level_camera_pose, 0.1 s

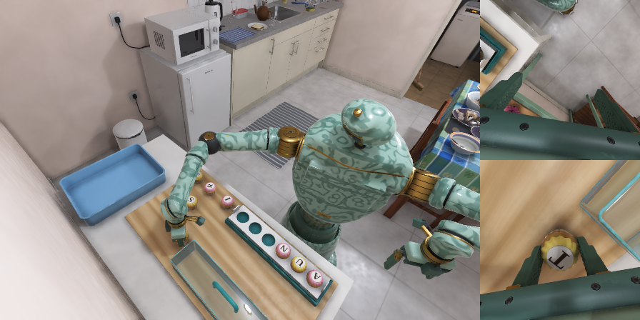R -185 922 451, -1 100 -1, 18 0 -98, 53. L 550 747 275, 0 100 0, 98 0 -22, 110. Base. Camera 1770, 4 72 69, 100 -5 0
R454730363499600499518500402053 L637687319500600500598500478110 B500500500

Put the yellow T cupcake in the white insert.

R454729363499600499518499402052
